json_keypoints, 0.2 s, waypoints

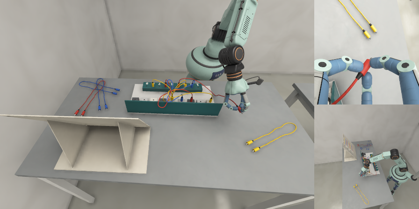R 460 -381 151, 56 -1 -83, 19 -97 14, 14, tips 0 -15 132, 14 7 140, -12 8 132. Base. Camera 644 -931 688, -58 34 -74, 52 85 -2
{"arm": {"points": [392.3, -380.7, 250.6, 456.8, -365.0, 149.2, 463.3, -397.7, 153.8], "thumb": [0.0, -14.8, 132.0], "index": [13.6, 7.0, 140.5], "middle": [-12.3, 7.7, 132.5]}, "base": [0.0, 0.0, 0.000]}

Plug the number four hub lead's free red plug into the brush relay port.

{"arm": {"points": [361.0, -414.3, 270.8, 424.8, -406.3, 169.0, 424.9, -426.3, 169.5], "thumb": [0.0, -10.2, 129.2], "index": [16.6, 11.0, 143.5], "middle": [-6.9, 1.2, 127.5]}, "base": [0.0, -0.1, 0.000]}
